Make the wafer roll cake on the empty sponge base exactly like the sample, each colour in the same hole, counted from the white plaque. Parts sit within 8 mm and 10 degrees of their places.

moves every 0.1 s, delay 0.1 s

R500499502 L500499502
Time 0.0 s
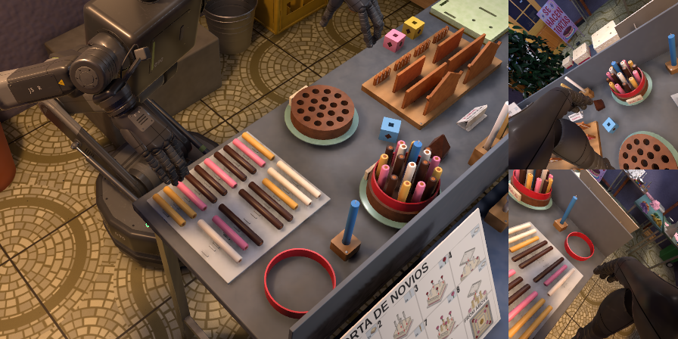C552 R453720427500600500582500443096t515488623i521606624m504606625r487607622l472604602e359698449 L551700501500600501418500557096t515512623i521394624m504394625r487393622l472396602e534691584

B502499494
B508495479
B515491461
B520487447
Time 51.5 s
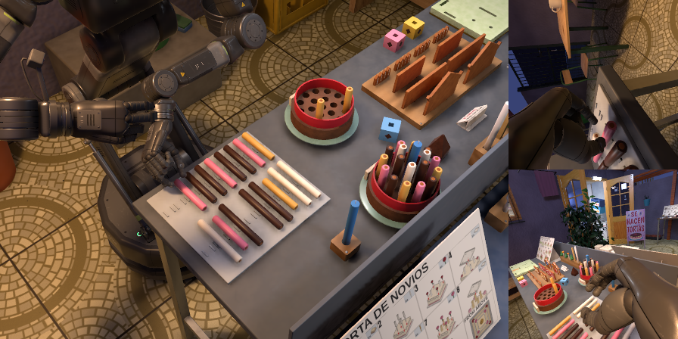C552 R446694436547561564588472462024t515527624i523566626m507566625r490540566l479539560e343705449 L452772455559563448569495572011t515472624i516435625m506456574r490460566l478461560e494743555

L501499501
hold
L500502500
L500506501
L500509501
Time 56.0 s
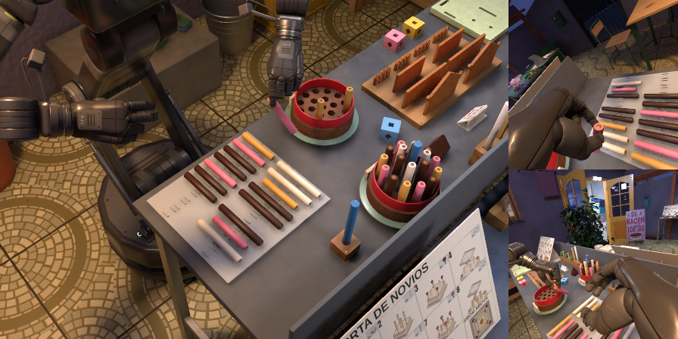C552 R447694436547561564588472462024t515527624i523566626m507566625r490540566l479539560e343705449 L513729480489598481508519598003t515466624i516441625m507455562r490457556l478458551e528726580

L557475524505486526500
L556479523505486526500
L554481522504487524500
L546486520504489520500
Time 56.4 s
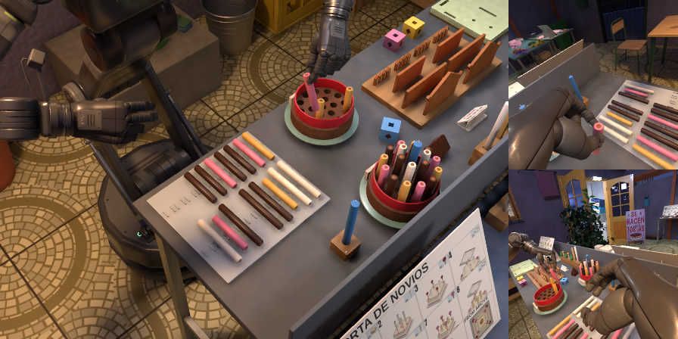C552 R447694436547561564588472462024t515527624i523566626m507566625r490540566l479539560e342705449 L531721487463591483487513598002t515465624i516441625m507455562r490457556l478458551e533720585

L538492517504491517500
L525502512503493512500
L515509507501496507500
L506509503
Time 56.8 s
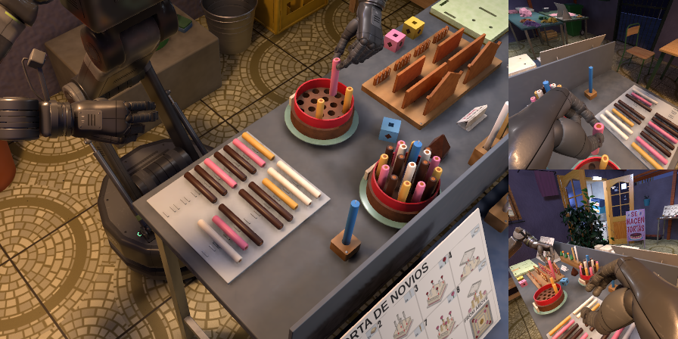C552 R447694436547561564588472462024t515527624i523566626m507566625r490540566l479539560e342705449 L549716494442579481470501595002t515465624i516441625m507455562r490457556l478458551e536716586

L502503501500499500500
hold
L499499501
hold
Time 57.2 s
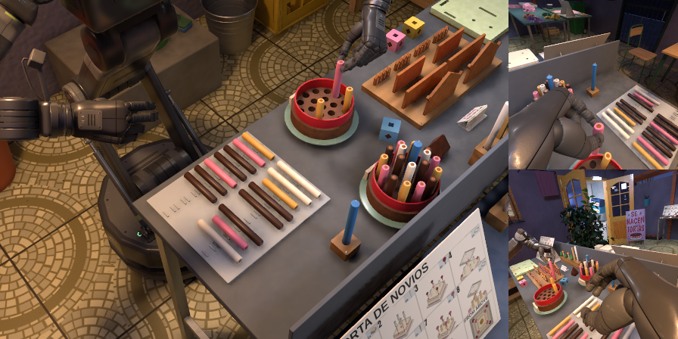C552 R447694436547561564588472462024t515527624i523566626m507566625r490540566l479539560e342705449 L550718495440578480468500595002t515465624i516441625m507455562r490457556l478458551e535717587

hold
hold
L499499502
hold
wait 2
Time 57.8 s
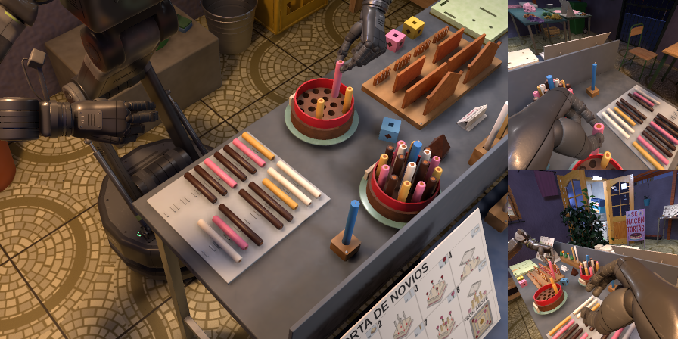C552 R447694436547561564588472462024t515527624i523566626m507566625r490540566l479539560e343705449 L550719495441578480468500595002t515465624i516441625m507455562r490457556l478458551e535717587

Lt501491497i502511496l501501501
hold
hold
Lt501490497l501501501
Li501510497
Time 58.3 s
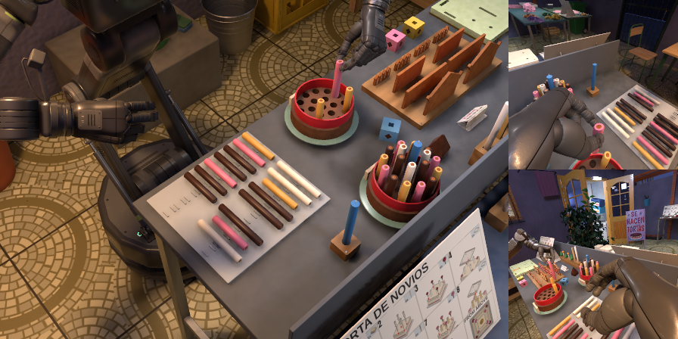C552 R447694436547561564588472462024t515527624i523566626m507566625r490540566l479539560e342705449 L550719495441578480468500595002t515466624i516441625m507455562r490457556l478459552e535717587

Ll501501501
hold
hold
hold
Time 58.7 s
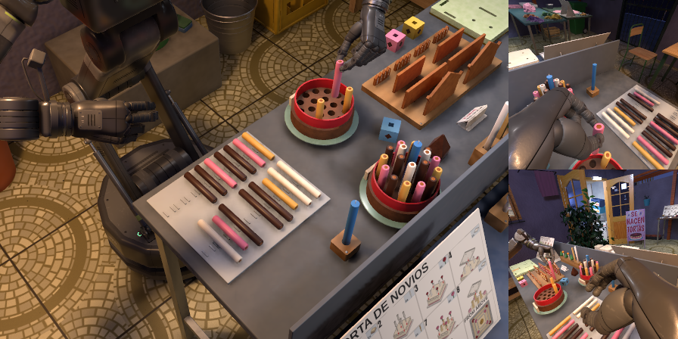C552 R447694436547561564588472462024t515527624i523566626m507566625r490540566l479539560e342705449 L550719495441578480468500595002t515465624i516441625m507455562r490457556l479460552e535717587

L499507502
L499516503
L499528503
L499534503499500499500
L499536502
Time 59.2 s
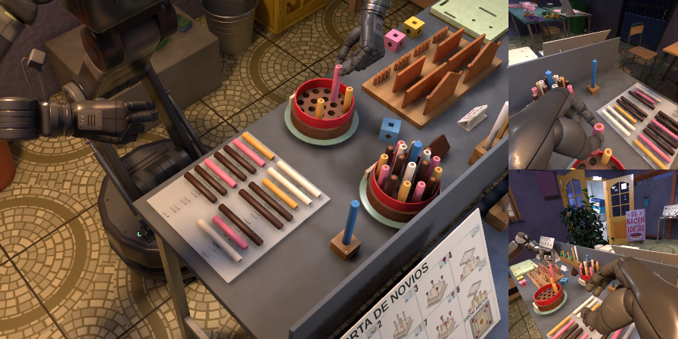C552 R447694436547561564588472462024t515527624i523566626m507566625r490540566l479539560e342705449 L550724495441578480468500595002t515465624i516441625m507455562r490457556l479460552e534719588

L500533501
L500527499
L500520499
L500514499
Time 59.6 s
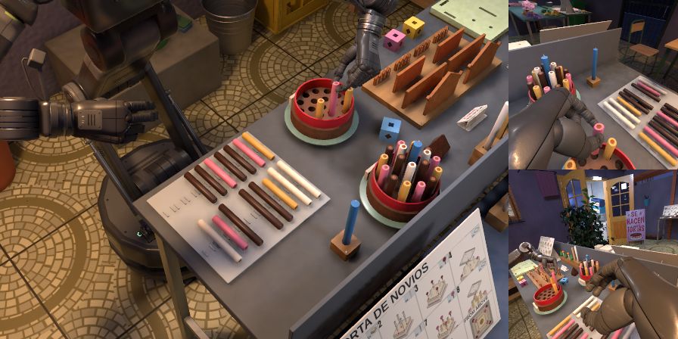C552 R447694436547561564588472462024t515527624i523566626m507566625r490540566l479539560e342705449 L550737496441578479468501595002t515465624i516441625m507455562r490457556l479460552e530724590

L500512501
L500510501
L500510501
L500511501
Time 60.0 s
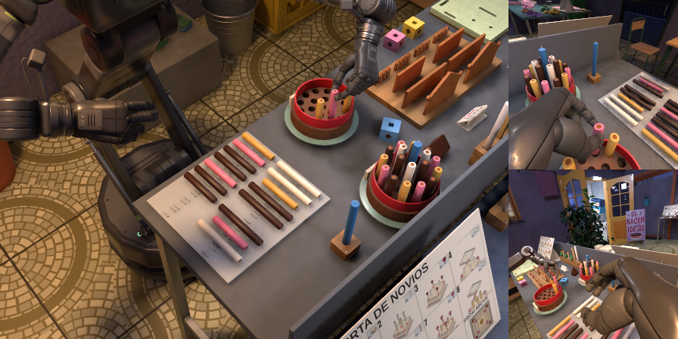C552 R447694436547561564588472462024t515527624i523566626m507566625r490540566l479539560e342705449 L550743495441578479468501595002t515465624i516441625m507455562r490457556l479460552e529726590

L500514501
L500514501
L500513501
L500508501
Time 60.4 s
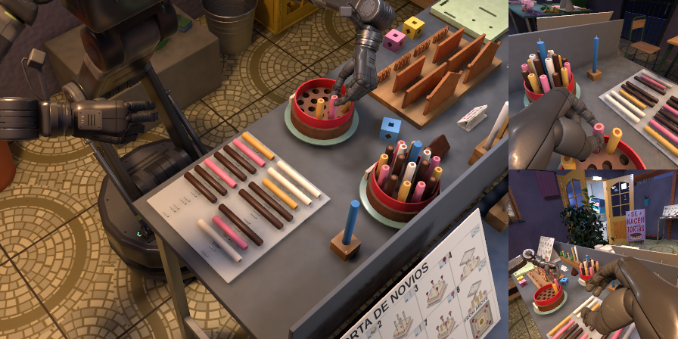C552 R447694436547561564588472462024t515527624i523566626m507566625r490540566l479539560e342705449 L550747495441578479468501595002t515465624i516441625m507455562r490457556l479460552e527727590

hold
hold
hold
Lt501495499i501505499l500500501
L500498501t501500500i500501500l500500501
